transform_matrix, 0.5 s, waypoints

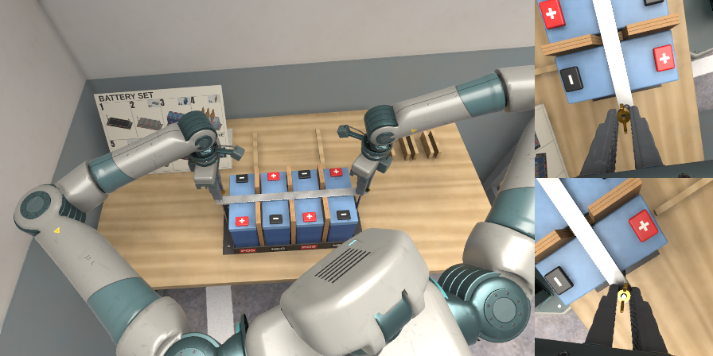R 460 -222 197, 0 0 -100, 62 -78 0, 17. L 537 176 216, 0 0 -100, -97 25 0, 17. Base. Camera -12 106 1072, 55 -7 -84, -22 -97 -6
right matrix: 0.781 0.624 0.000 0.460 0.624 -0.781 0.002 -0.222 0.002 -0.002 -1.000 0.197; gripper: 0.017
left matrix: -0.253 -0.967 0.000 0.537 -0.967 0.253 -0.002 0.176 0.002 0.000 -1.000 0.216; gripper: 0.017
base: 0.000 0.000 0.000

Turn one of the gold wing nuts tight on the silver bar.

right matrix: 0.777 0.629 0.000 0.462 0.629 -0.777 -0.001 -0.223 -0.001 0.001 -1.000 0.197; gripper: 0.000
left matrix: -0.237 -0.971 0.001 0.535 -0.971 0.237 -0.001 0.176 0.001 -0.002 -1.000 0.212; gripper: 0.000
base: 0.000 0.000 0.001
